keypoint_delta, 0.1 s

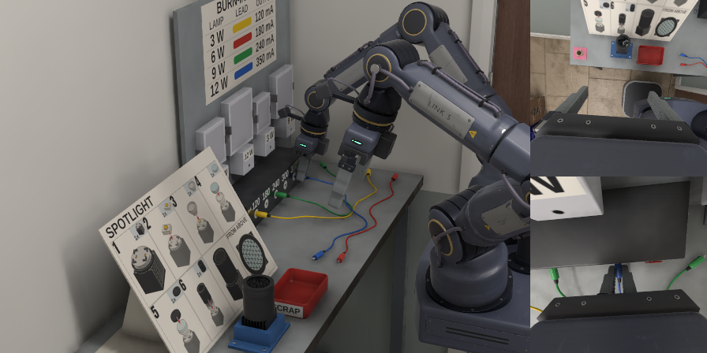R 77 883 2087, -21 97 9, 39 0 92, 11. L 124 585 1329, -27 95 12, 40 0 92, 110. Base. Camera 926, -1 39 92, 100 2 0

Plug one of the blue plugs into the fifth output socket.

R492500503502499512493498491 B500500500
